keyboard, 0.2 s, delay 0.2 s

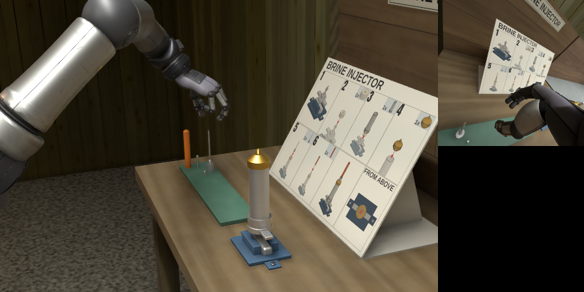R -31 371 1250, 12 96 26, 90 0 -44, 33, tips 13 16 104, 20 62 105, 5 62 105, -8 34 55. Base. Camera 541, -1 34 94, 100 4 0

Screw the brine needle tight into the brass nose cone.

> a2 f9 w6 i1 q2 x2 thumb 0 -4 1 index 0 2 1 middle 0 2 1 ring 0 0 1
